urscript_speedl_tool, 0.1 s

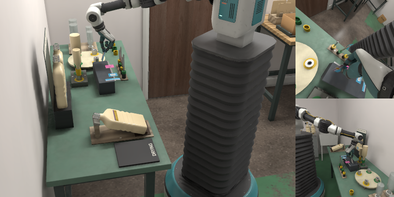R -233 833 1840, -23 97 -7, 94 24 26, 0, tips 15 40 123, 17 52 125, 6 44 67, -10 42 59, -22 40 54. Base. Camera 987, 1 53 85, 100 -1 0

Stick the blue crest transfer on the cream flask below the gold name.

speedl(in_tool([-0.034, -0.019, -0.015, 0.00, 0.00, 0.00]), a=5)
rq_move(255)
set_thumb([0.000, 0.000, 0.000])
set_index([0.000, 0.000, 0.000])
set_middle([0.000, 0.000, 0.000])
set_ring([0.000, 0.000, 0.000])
set_little([0.000, 0.000, 0.000])
set_base([0.000, 0.000, 0.00])
